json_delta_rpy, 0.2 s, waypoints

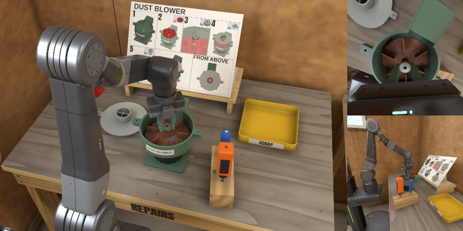R 448 -94 142, 0 0 -100, 53 -85 0, 28. Base. Camera -324 -365 997, 68 22 -70, 28 -96 -3

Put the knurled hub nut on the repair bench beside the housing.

{"arm": {"position": {"x": 0.3, "y": -0.5, "z": 2.6}, "rotation": {"roll": 0.0, "pitch": 0.0, "yaw": 25.4}, "grip": 0.00}, "base": {"forward": 0.0, "left": 0.1, "turn_left": 0.0}}
